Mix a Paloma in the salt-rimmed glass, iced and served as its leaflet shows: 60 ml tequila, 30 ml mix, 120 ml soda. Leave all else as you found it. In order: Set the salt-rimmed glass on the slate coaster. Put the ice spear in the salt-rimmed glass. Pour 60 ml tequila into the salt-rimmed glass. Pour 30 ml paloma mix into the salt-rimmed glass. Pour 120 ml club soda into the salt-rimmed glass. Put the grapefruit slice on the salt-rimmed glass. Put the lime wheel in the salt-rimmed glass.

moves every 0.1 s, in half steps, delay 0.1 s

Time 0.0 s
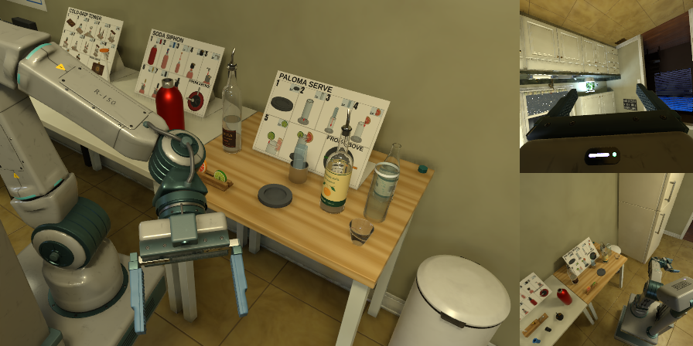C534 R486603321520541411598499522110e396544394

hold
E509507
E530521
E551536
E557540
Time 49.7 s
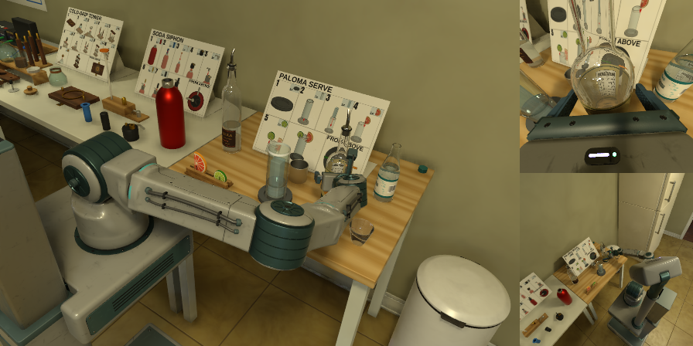C534 R566667491506542590600500494108e514613370

hold
hold
R500500500500500500460
R500500500500500500460
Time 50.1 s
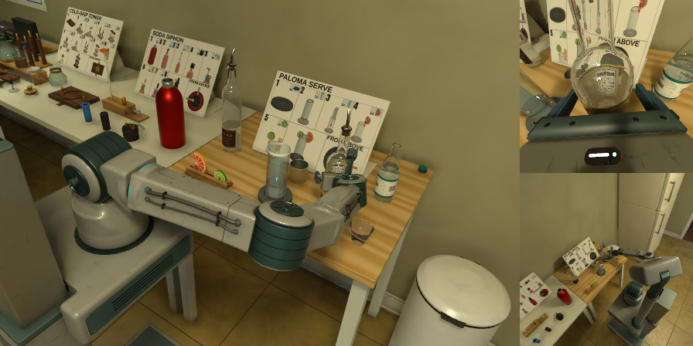C534 R566667491506542590600500493108e514613370

R499500502500500500461
hold
R501496503
R502478501500500496500
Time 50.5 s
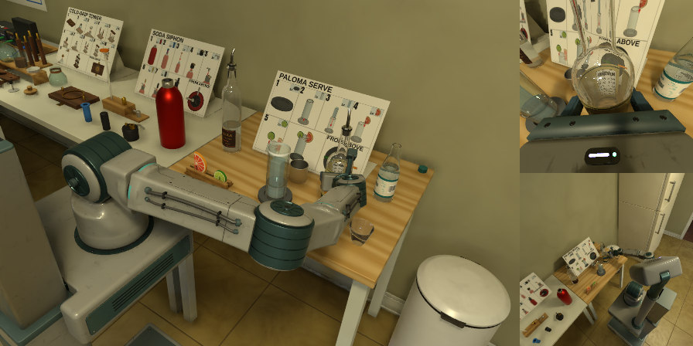C534 R566667491506542590600500493075e514613370

R503460499498500488500
R505464498499502478500
R510482498498502469500
R512494498498502464500
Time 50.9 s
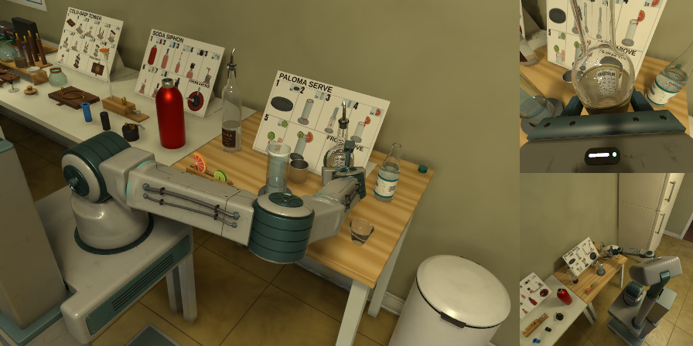C534 R567661491512543590599488492075e514608369

R512496497496504463500
R513496495496504463500
R513494495496504463500
R512494497496504463500
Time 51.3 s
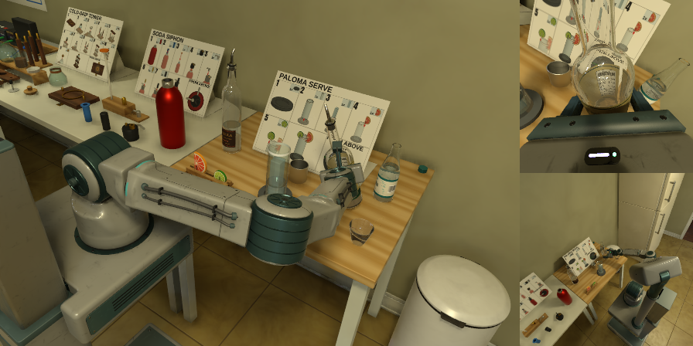C534 R571661490526540588592461491075e513607368

R510494498496502463500
R510492498496502463500
R511492496496504463500
R510490498497504462500
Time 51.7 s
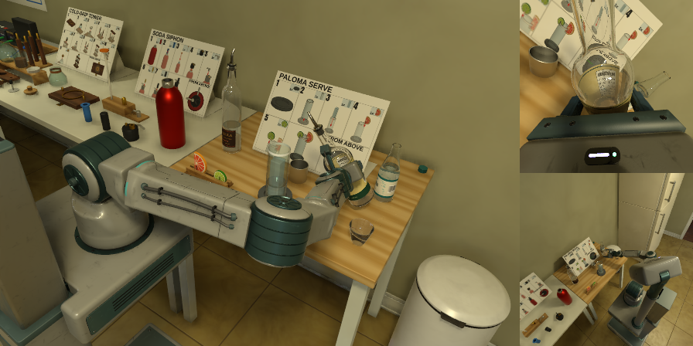C534 R573660490538534586577437490075e513607367

R509488500497502462500e500502500
R510488498496502463500
R510486498497502466500
R507490499497502472500
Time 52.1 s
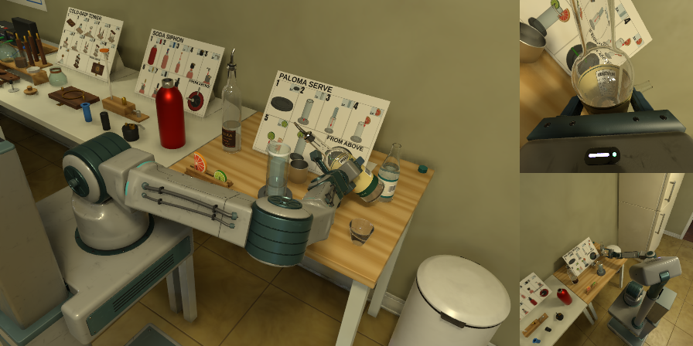C534 R575658489548525584557418491075e513608367

R505494498498502480500
R503494499498502488500
hold
R498496499501500498500
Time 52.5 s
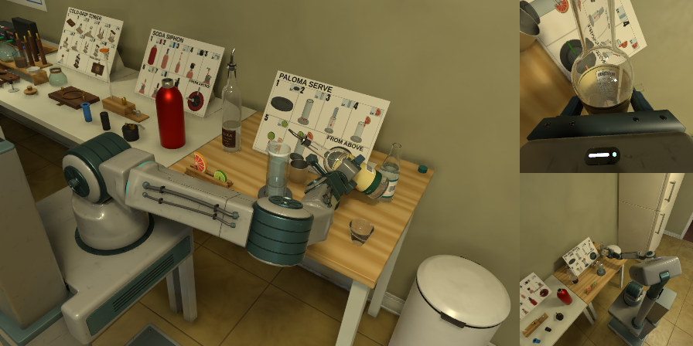C534 R577657489552520583546412492075e513608368

R498498499
hold
R501494498500500496500
R506484496499500482500
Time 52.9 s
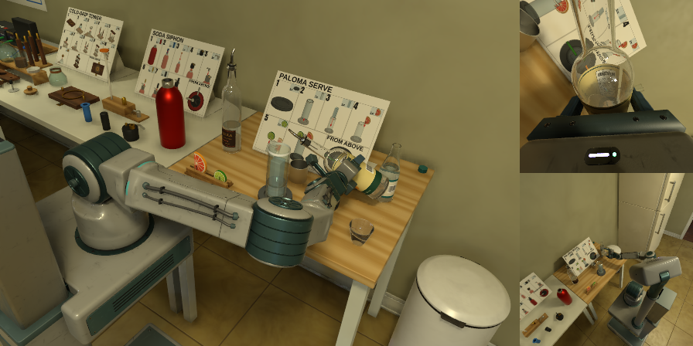C534 R576657489552519583546412492075e513608367

R512474497496500470500
R512464497494502465500
R507458499494500463500
R505452498494500463500
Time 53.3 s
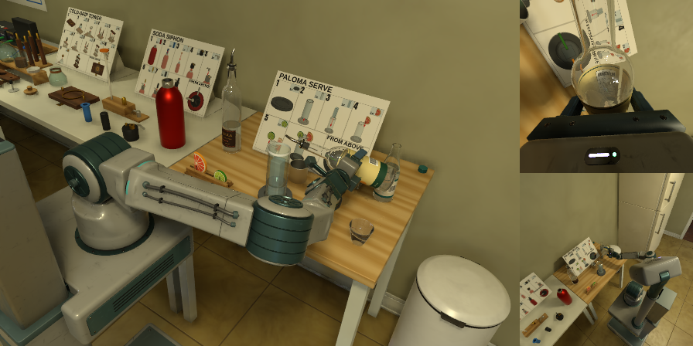C534 R579652488556511582526404495075e513608368

R508448497496500463500
R510440498496500463500e500472504
R512434498494500465500e498464504
R504432500494500465500
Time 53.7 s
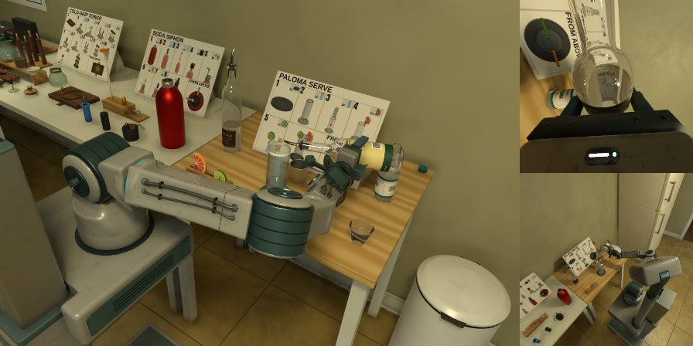C534 R581640488557499582499400499075e513604368

R494432499496500463500
R484432502496500463500
R479434504494500463500
R472438505494500465500
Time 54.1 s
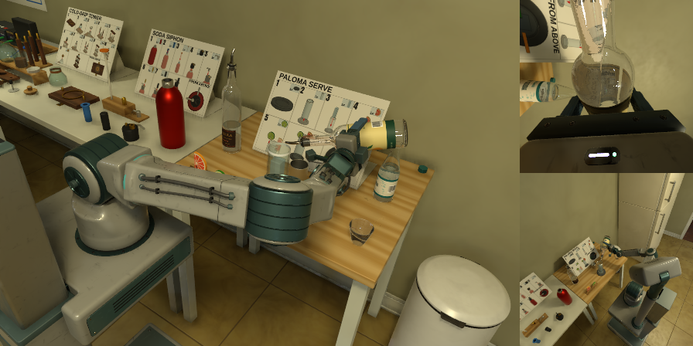C534 R579626488555488583473404504075e512597368

R468442504495500467500
R477462503498500480500
hold
R499498502
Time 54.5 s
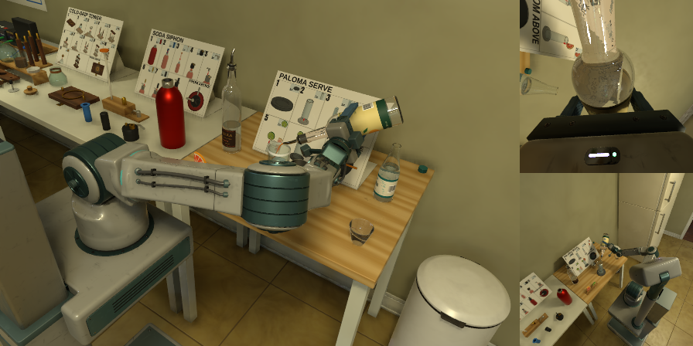C534 R574617489552480583455411507075e511590368

hold
hold
hold
hold
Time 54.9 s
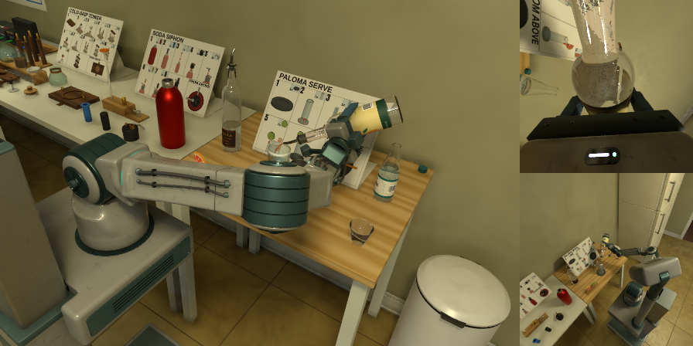C534 R574617489552480583455411507075e511591368

hold
hold
hold
hold
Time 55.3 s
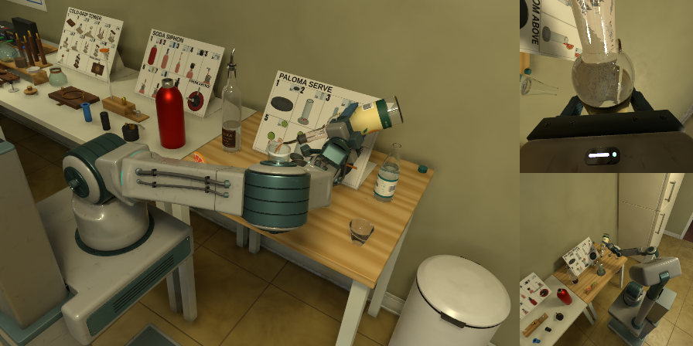C534 R574617489552480583455411507075e511591368

hold
hold
hold
hold
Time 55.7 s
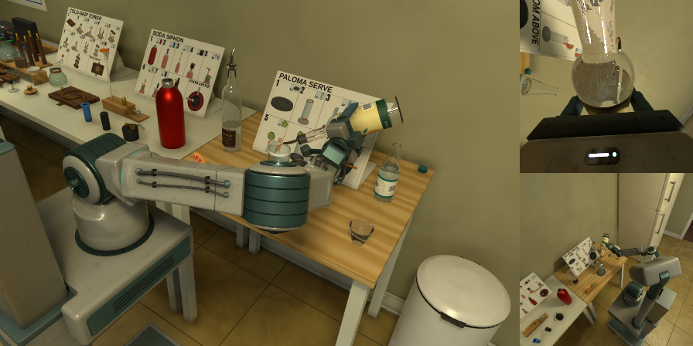C534 R574617489552480583455411507075e511591368

hold
hold
hold
hold
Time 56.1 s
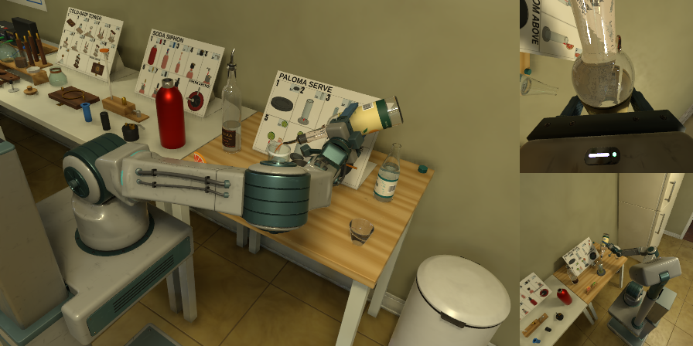C534 R574617489552480583455411507075e511591368

hold
R497496501
hold
hold
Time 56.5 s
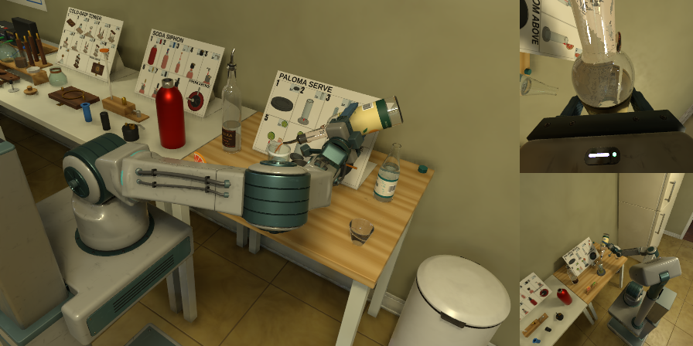C534 R574617489552480583455411507075e511590368

R500498500
hold
hold
hold
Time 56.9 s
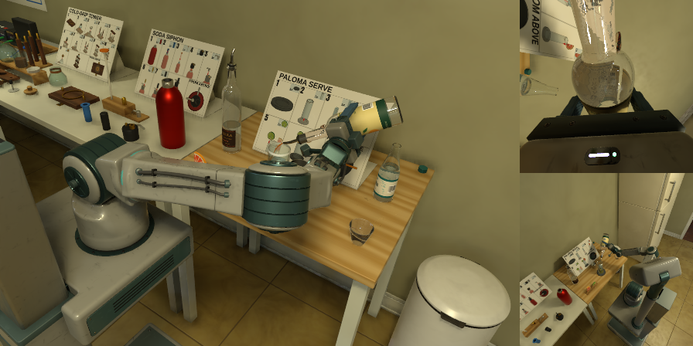C534 R574617489552480583455411507075e511591368

hold
hold
hold
hold
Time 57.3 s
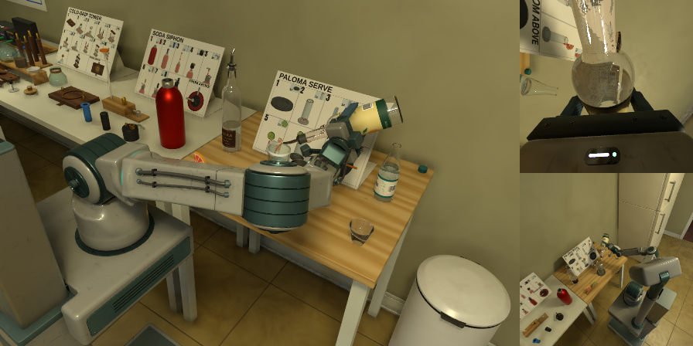C534 R574617489552480583455411507075e511591368

hold
hold
hold
R500498500
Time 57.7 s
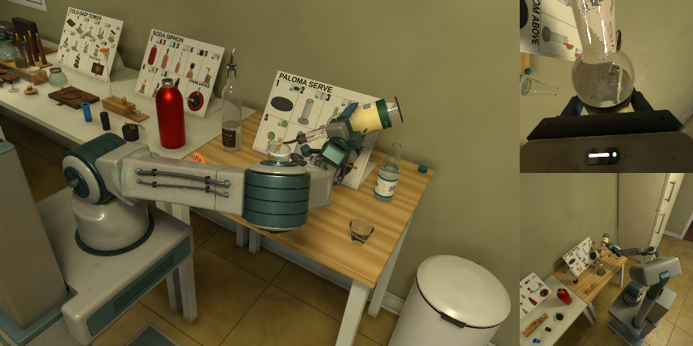C534 R574617489552480583455411507075e511591368

R501500498
R503504499499500502500
R507510499501500507500
R519526497503500519500
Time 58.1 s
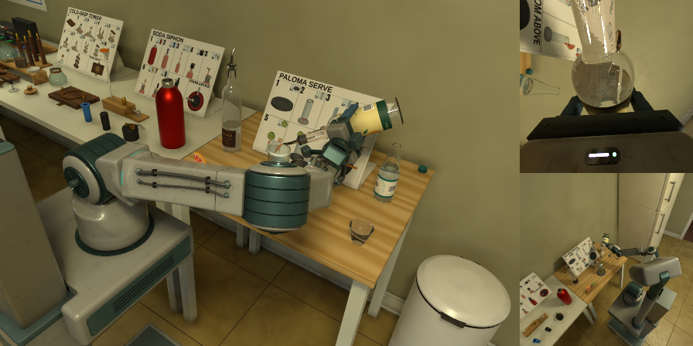C534 R575618489552481583456411507075e511591368

R528546495504500530500
R527558494506500535500
R519562495506500535500
R512562497506502535500
